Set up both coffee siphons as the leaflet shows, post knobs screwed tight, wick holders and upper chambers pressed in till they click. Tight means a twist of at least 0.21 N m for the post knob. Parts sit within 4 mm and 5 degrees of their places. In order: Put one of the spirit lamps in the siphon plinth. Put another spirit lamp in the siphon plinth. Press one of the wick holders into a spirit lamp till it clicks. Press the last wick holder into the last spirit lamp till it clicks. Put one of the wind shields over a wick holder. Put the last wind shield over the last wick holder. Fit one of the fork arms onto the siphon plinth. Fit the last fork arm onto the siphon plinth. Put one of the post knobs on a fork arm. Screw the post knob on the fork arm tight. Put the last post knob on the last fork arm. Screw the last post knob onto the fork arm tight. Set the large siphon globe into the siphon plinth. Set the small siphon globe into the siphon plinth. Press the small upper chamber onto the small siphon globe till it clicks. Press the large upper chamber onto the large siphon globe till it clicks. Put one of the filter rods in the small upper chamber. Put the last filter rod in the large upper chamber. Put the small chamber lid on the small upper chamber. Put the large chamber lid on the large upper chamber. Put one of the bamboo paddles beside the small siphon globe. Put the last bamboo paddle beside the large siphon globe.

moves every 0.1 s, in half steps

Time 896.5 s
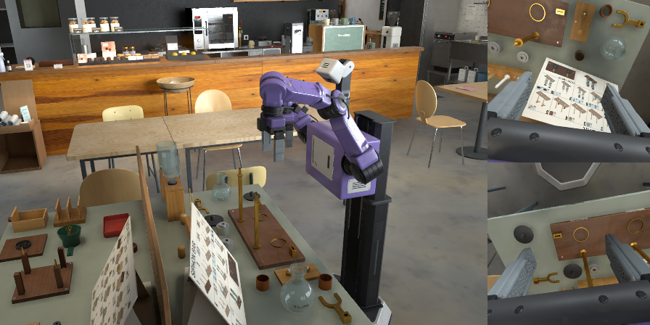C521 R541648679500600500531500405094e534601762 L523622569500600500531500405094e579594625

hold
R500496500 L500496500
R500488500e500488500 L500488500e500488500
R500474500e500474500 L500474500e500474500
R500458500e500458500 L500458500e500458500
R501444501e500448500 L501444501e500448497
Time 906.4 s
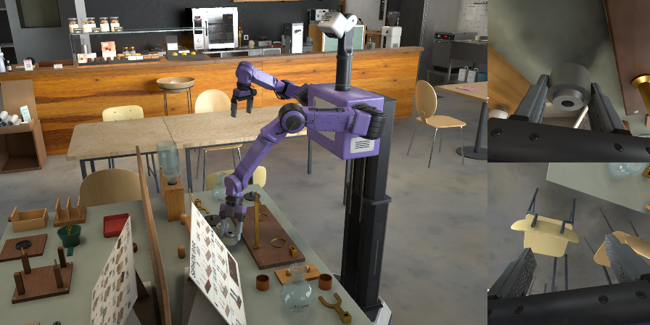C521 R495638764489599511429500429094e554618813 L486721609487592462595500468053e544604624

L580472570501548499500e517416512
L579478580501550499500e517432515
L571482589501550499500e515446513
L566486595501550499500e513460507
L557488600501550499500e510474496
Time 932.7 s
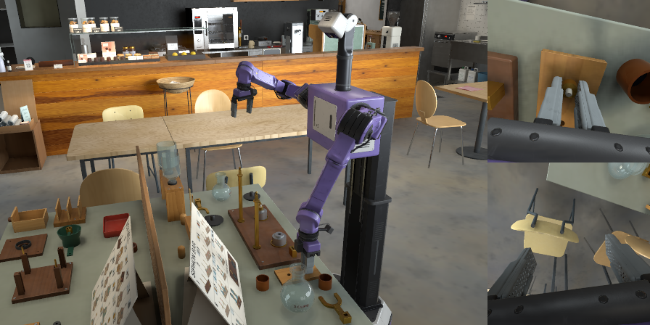C521 R495638764489599511429500429094e554618813 L554729567500600500529500404020e586596563

L497450508
L490438521
L476434548e500446520
L461434573e477446533
L452440595500500497500e459448544
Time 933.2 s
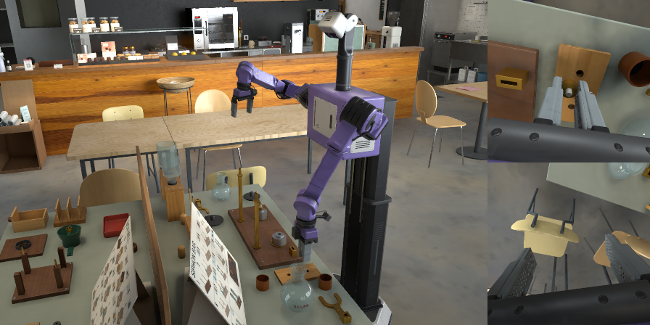C521 R495638764489599511429500429094e554618813 L551718573499600500529500404020e587587566

L445446608e444456554
L445456613e438464559
L442464616e435472562
L442474616e435480565
L443480615e435488568
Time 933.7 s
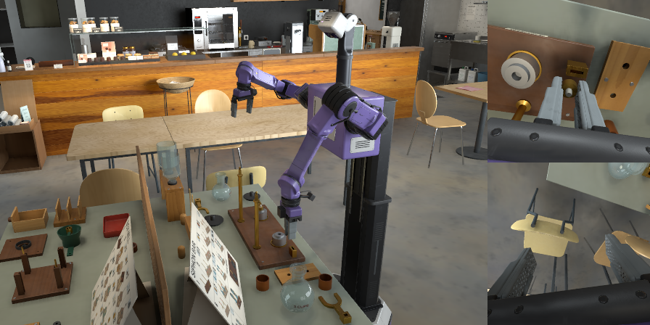C521 R495638764489599511429500429094e554618813 L540709594500600499530499404020e575580578

L448488605e443496559
L457492588e454502550
L470496559
hold
hold
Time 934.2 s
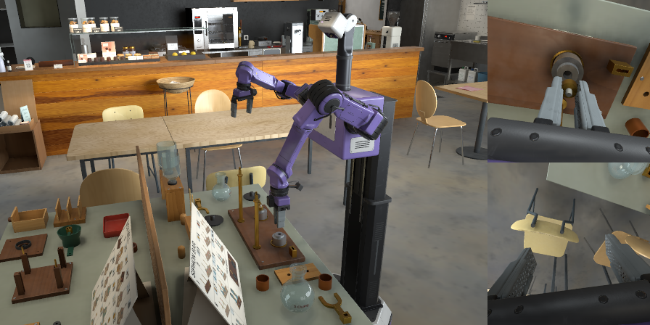C521 R495638764489599511429500429094e554618813 L532707610501600500530500404020e566579587

L500500503
hold
hold
L500520500
L501540499
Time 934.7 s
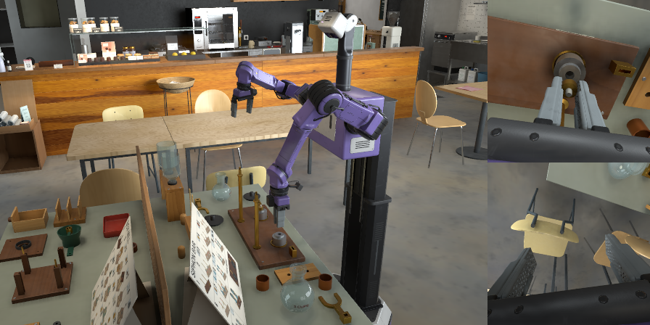C521 R495638764489599511429500429094e554618813 L532708610500600500529500404020e566579587

L500552497499500501500
L500548497
L501532499
L500516500
hold
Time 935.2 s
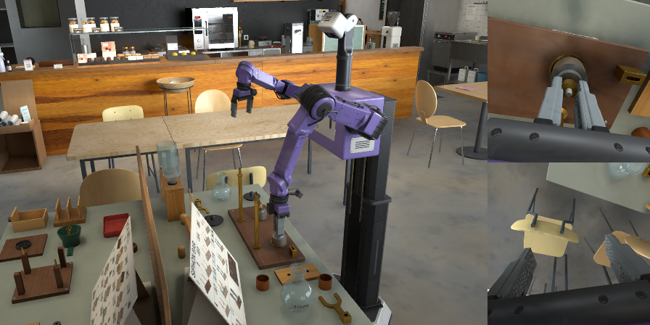C521 R495638764489599511429500429094e554618813 L532715610500600499529499404020e561584590

hold
hold
L500512500
L500518500e494516494
L500524500e492520497
L501526501
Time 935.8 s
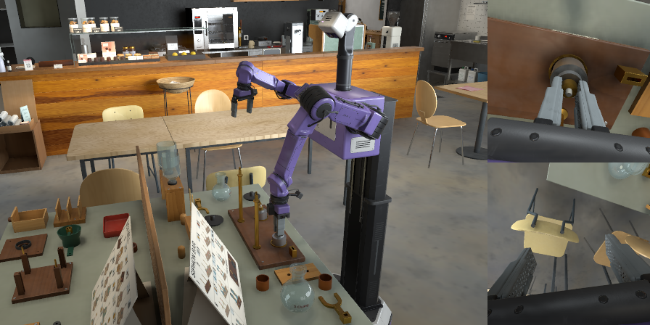C521 R495638764489599510429500429094e554618813 L532716610499600499530499404020e560585590

L500524500
hold
hold
L501518501
L501510501
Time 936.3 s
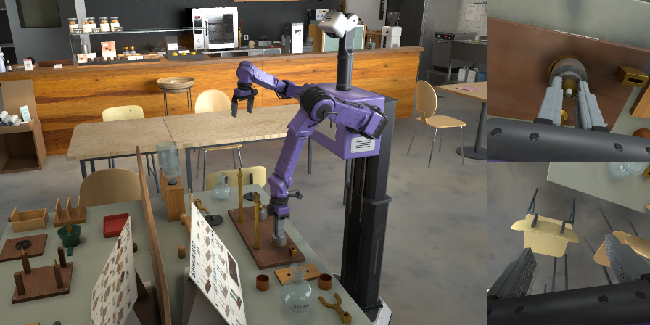C521 R495638764489599510429500429094e554618813 L532717610499600499529499404020e560586590

L501502501
hold
L501500501
hold
hold
hold
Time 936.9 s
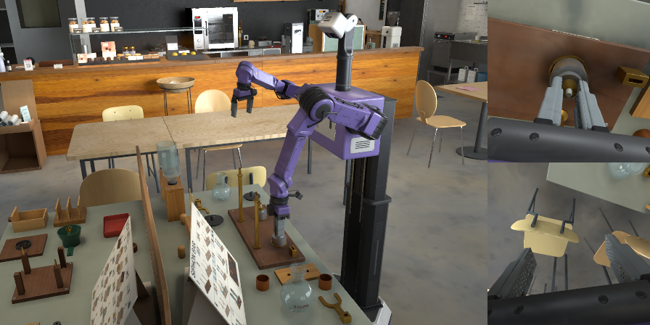C521 R495638764489599511429500429094e554618813 L532717610499600499530499404020e560585590

L500500500501500499518
hold
hold
hold
hold
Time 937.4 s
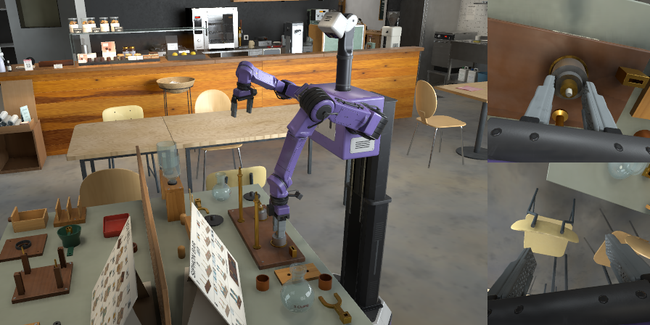C521 R495638764489599511429500429094e554618813 L532717610500600500529500404038e560586590

hold
L501464499
L502430496
L512402480500504500500e570434464
L525404460500508500504e589438448
L544434428500516500500e599462430
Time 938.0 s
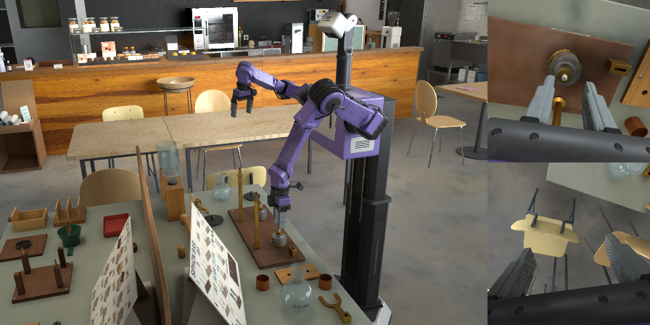C521 R495638764489599510429500429094e554618813 L533705608500600500528500404042e569577585

L559470400500524500504e602488422
L569500381500530500500e602510416
L572516373500532500503e604522420
L575524373499532499500e604532426
L577528372499532499504
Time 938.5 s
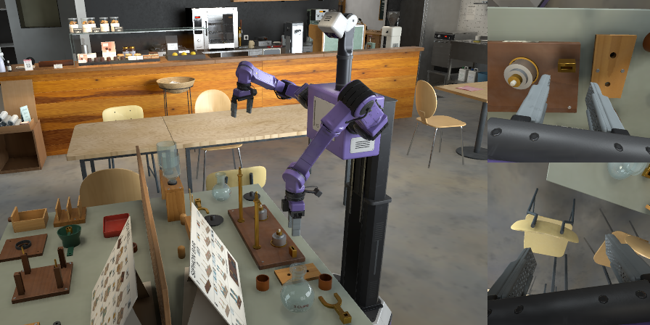C521 R495638764489599511429500429094e554618813 L545702586499600500510500401049e589577570

L575532373499532499500
L577534372499532499503e603544452
L575538373499532499500e597548460
L575540376499532499500e593550467
L566540390499528499500
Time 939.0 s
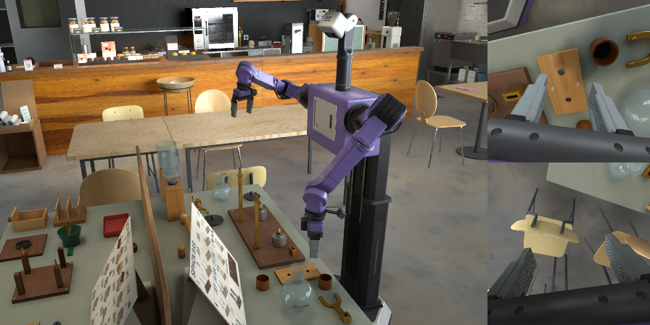C521 R495638764489599510429500429094e554618813 L560709561499600500489500401056e610586560

L556534408499524499500
L537522437
L521512464499508501503
hold
hold
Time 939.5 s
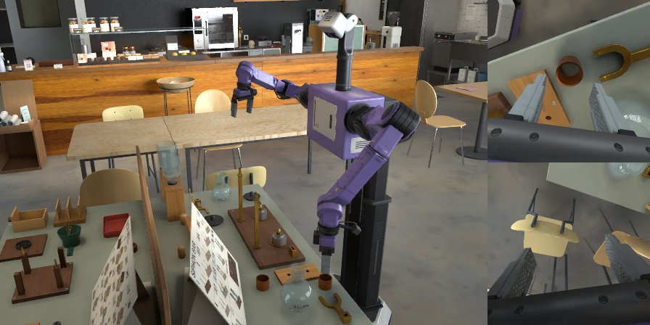C521 R495638764489599511429500429094e554618813 L567713549499600500478500402059e617591558

L501500499499500499500
hold
hold
hold
L499524501
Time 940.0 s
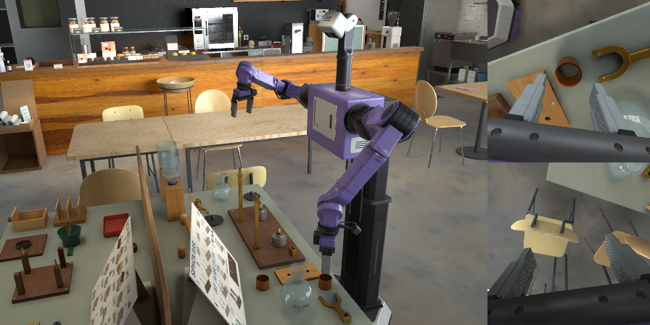C521 R495638764489599511429500429094e554618813 L567713549500600500478500402059e617591558

L497548500e499548487
L497570500
L497574500
L500566500501500501500
L501554501
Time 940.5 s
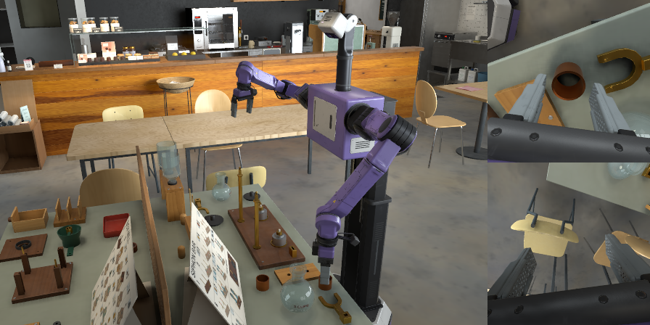C521 R495638764489599511429500429094e554618813 L567725549500600500478500402059e615601555

L501536501
hold
hold
hold
hold
hold
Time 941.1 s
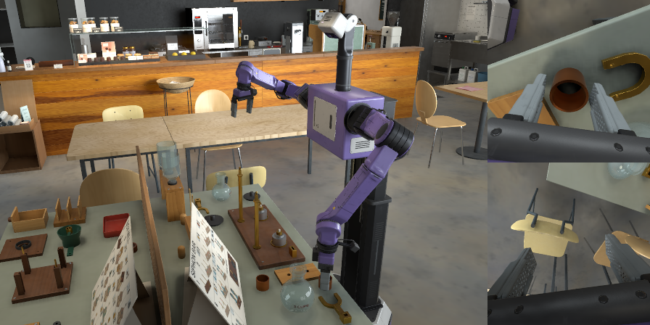C521 R495638764489599511429500429094e554618813 L567729549500600500478500403059e614605555

L500500500500500500460
L500500500500500500460
L500500500500500500460
L500500500500500500490
L500500500500500500490
L500500500500500500490
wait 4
L500480500e514492500
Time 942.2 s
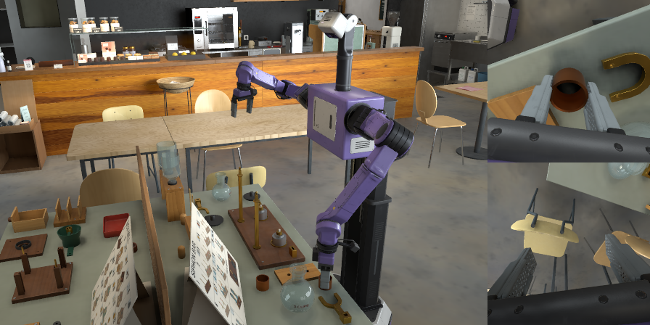C521 R495638764489599511429500429094e554618813 L567729549500600500478500403043e613605555

L497460506e524480502
L491434525500494500500e518454508
L483420549499488499500e501434513
L474414577499480499500
L464418601500474497500
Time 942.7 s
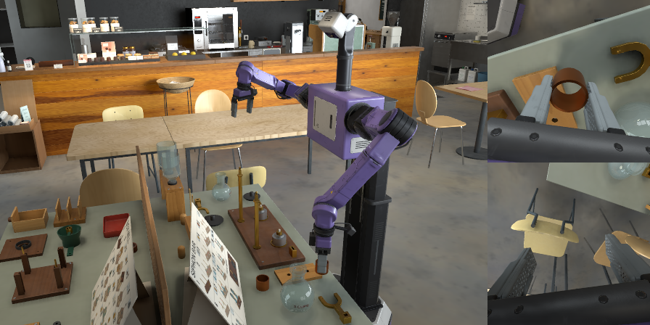C521 R495638764489599511429500429094e554618813 L564716557499600500484499401043e615596557

L453428616501470499500e441426528
L445440625501470499500e427440531
L436454627501470499500e413454533
L429466628501470499500e394466540
L422480630501470499500e383478545
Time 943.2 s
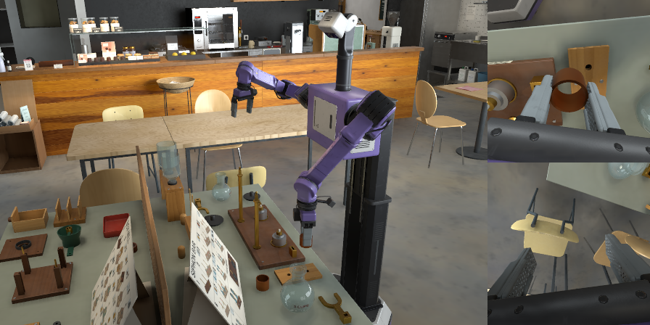C521 R495638764489599511429500429094e554618813 L552706580500600499505499400043e600583563

L418490631501470501500e377482556
L415498631501470501500e375494563
L415500628501470501500e382498571
L424502617503474500500
L437502599503478500500
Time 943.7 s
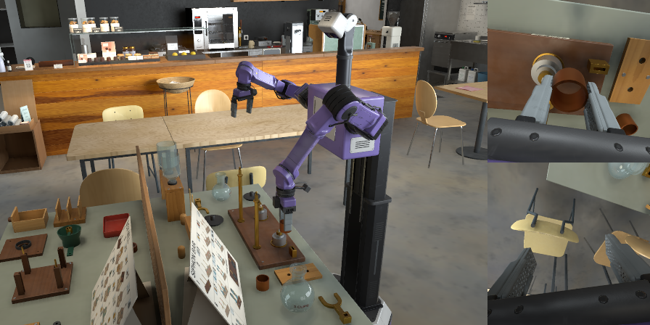C521 R495638764489599511429500429094e554618813 L536705604501600499524499403043e577581575

L457500568
L476500539501492501500
L490500515501496501500
hold
L500500500
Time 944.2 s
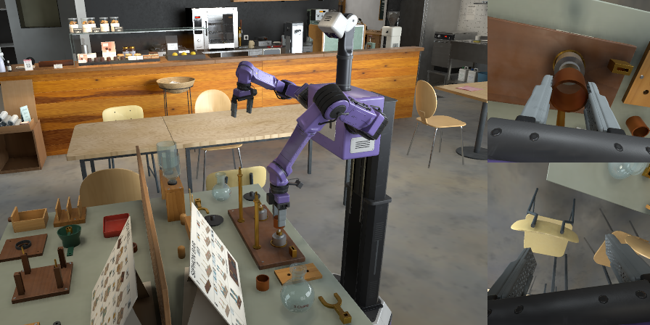C521 R495638764489599511429500429094e554618813 L532705610500600500529500404043e570581581

hold
L500502500
L500518497
L502536496
L502548496501500499500e479538498
L500548497
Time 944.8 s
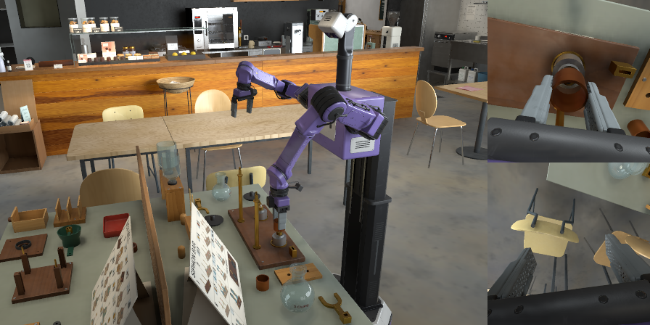C521 R495638764489599511429500429094e554618813 L532709610501600500529500404043e568584581

L499542499
L500534500
L501522501
L501512501
hold
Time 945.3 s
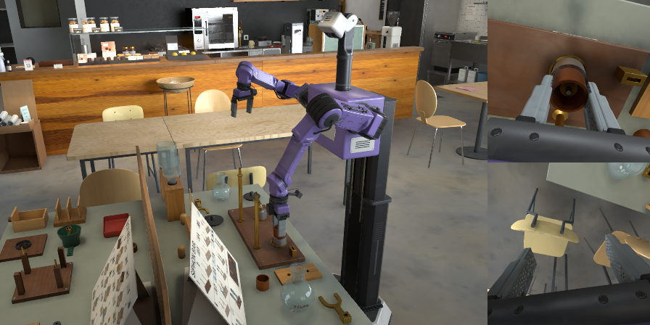C521 R495638764489599511429500429094e554618813 L532716610501600500529500404043e565589582

hold
hold
L500502500500500500515
hold
hold
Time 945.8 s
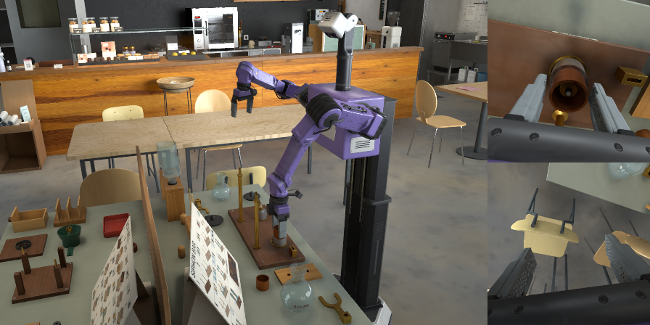C521 R495638764489599511429500429094e554618813 L532716610501600500529500404058e565589582

hold
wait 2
L500464500
L500430497e540454484
L500400483e564440472
L502400465e579446461
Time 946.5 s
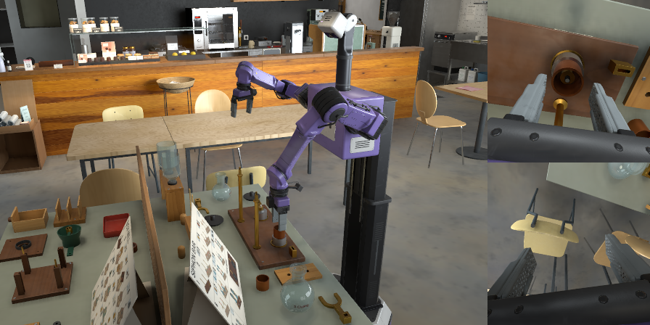C521 R494638764489599511429500429094e554618813 L532706609500600500529500404058e569584580

L505436429e578474451
L507480397e571506444
L506516373e562532441
L503532361500500500500e554546443
L495536358e544554450
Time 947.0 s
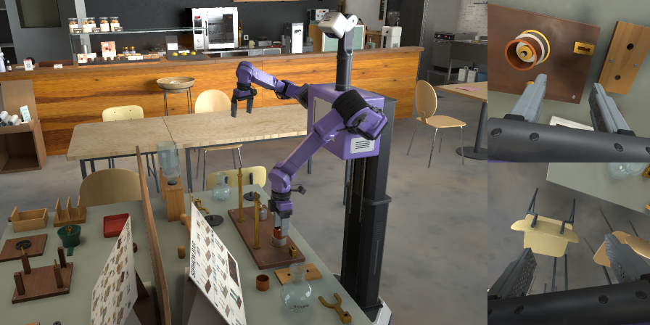C521 R495638764489599511429500429094e554618813 L533703588501600501529501404058e583584570

L484536358e532556458
L468536362e516562468
L454534367e499564479
L435532374e478568491
L425528384e463568502
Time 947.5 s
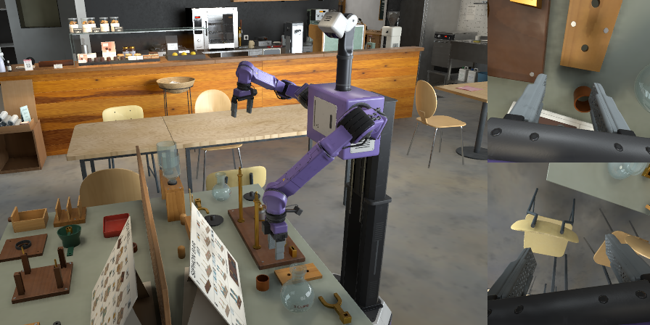C521 R495638764489599511429500429094e554618813 L525710562501600501529501404058e586596563

L423524399e454566510
L431518422e456558514
L452512449
hold
hold
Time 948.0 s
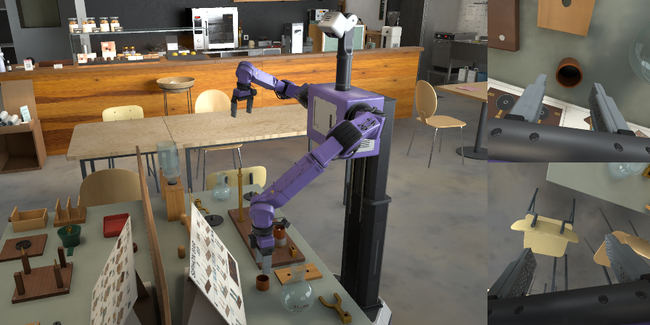C521 R495638764489599511429500429094e554618813 L515713549501600501529501404058e579606565

hold
L497500500499498501500
hold
hold
hold
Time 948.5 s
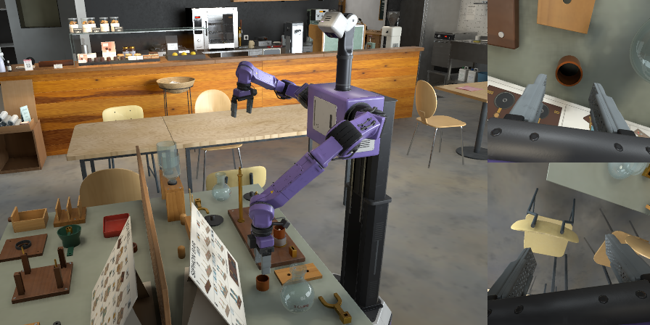C521 R495638764489599511429500429094e554618813 L514713549500600500530500405058e578607565

L500524500
L500550500499502501500
L500570500
L500576500
L500568500
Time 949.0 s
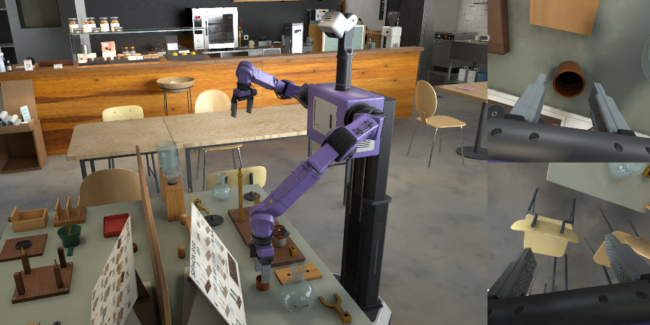C521 R495638764489599511429500429094e554618813 L514723549500600500529500404058e575612567

L500556500
L500536500
hold
hold
hold
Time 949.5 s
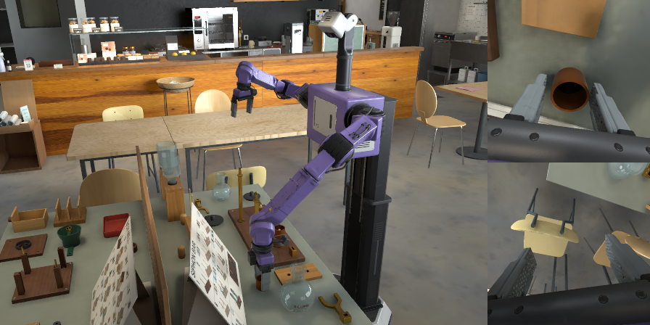C521 R495638764489599511429500429094e554618813 L514729549500600500529500404058e573618569

L501500499
hold
hold
hold
L500500500500500500460
L500500500500500500460
L500500500500500500460
L500500500500500500490
L500500500500500500490
L500500500500500500490
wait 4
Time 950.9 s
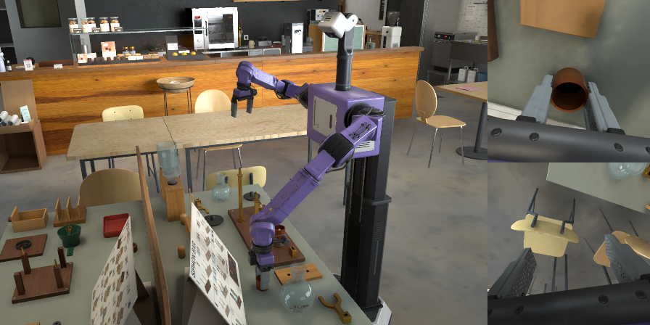C521 R495638764489599511429500429094e554618813 L514729549500600500529500404043e573618569

L501480501
L503460509
L511436531e524440482
L523424559
L533420590
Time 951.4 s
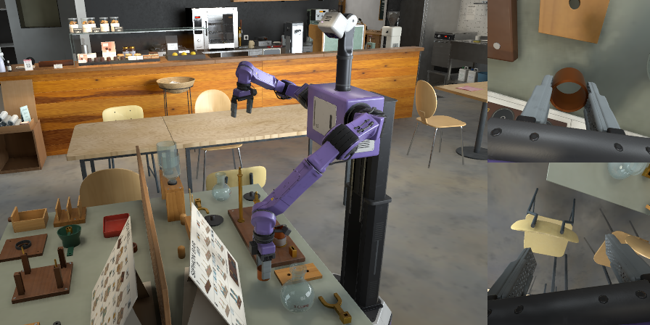C521 R495638764489599511429500429094e554618813 L516720554499600499529499404043e576610566

L543422611501500499500
L546424624
L549426630e521408513
L551426631e518414519
L551428631
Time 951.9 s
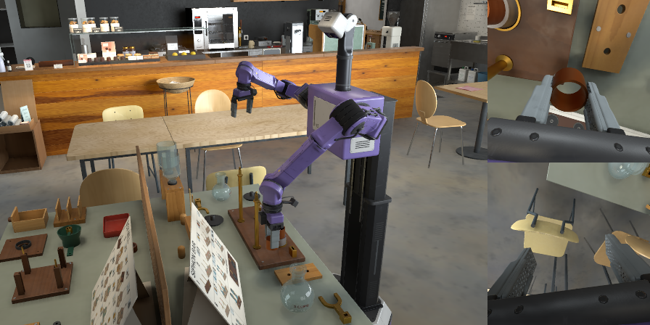C521 R495638764489599511429500429094e554618813 L524705578499600499529500404043e581591567

L548432634
L543436638
L532448644e476434556
L520460649e460448566
L503480651e440466576
